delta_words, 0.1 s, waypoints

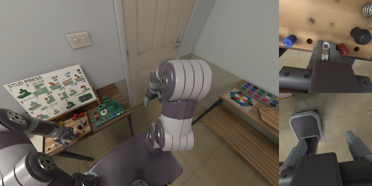R 91 543 369, 0 100 0, 86 0 52, 94. L -488 726 182, -5 100 7, 85 0 52, 19. Base. Camera 738, 0 77 64, 100 0 0

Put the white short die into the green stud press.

R right 0 tipaway 0 L away 1 tipaway 0 close 9 B500499500
